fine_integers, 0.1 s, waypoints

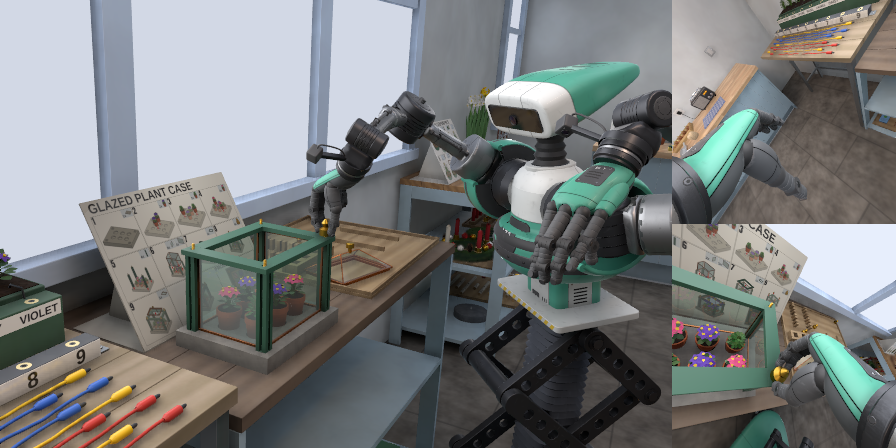R 529 -9 212, 0 0 -100, 37 -93 0, 19, tips 15 28 124, 24 63 125, 7 61 125, -10 43 56, -22 41 51. L 300 485 302, 0 1 -100, -91 -42 0, 96, tips 15 12 123, 21 -106 124, 4 -106 125, -13 -107 122, -28 -104 102. Base. Camera 753 1175 550, -19 -94 -26, -98 19 5
52887,-926,21191,-30819,-5910,43,1922,1494,2770,12436,2435,6282,12499,675,6101,12519,-1041,4310,5568,-2186,4147,5076,29950,48451,30156,-26420,16911,83,9600,1507,1201,12308,2108,-10567,12423,399,-10620,12530,-1253,-10690,12154,-2813,-10437,10222,0,0,0

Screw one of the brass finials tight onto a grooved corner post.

52949,-966,21454,-28908,-12318,61,2374,1490,2571,12437,2431,6480,12493,674,6467,12521,-1061,4343,5542,-2143,4143,5075,29949,48450,30170,-26432,16930,76,9600,1507,1201,12308,2108,-10567,12423,400,-10620,12530,-1253,-10690,12154,-2813,-10437,10222,-45,24,5
